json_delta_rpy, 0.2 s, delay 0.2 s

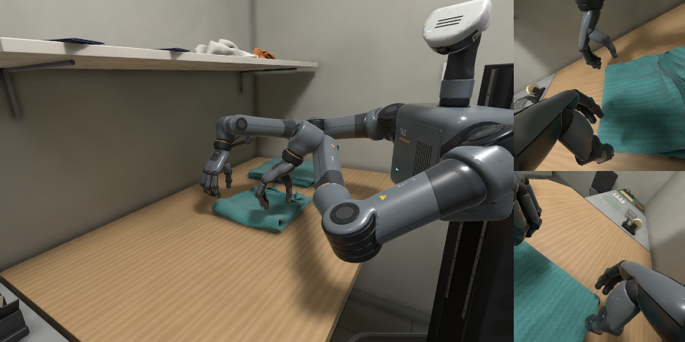R 667 -200 890, -9 -13 -99, 52 84 -16, 49, tips 17 14 124, 27 79 125, 6 80 125, -16 81 121. L 479 -93 892, -10 0 -99, -99 0 10, 50, tips 17 -14 124, 27 -80 125, 6 -80 125, -16 -80 121. Base. Camera 496 724 1251, 5 -95 -31, -100 -4 -3

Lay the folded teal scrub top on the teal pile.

{"right": {"position": {"x": 2.8, "y": 5.5, "z": -3.7}, "grip": 0.52}, "left": {"position": {"x": 4.6, "y": 4.9, "z": -4.1}, "rotation": {"roll": -0.1, "pitch": 0.4, "yaw": 7.4}}}
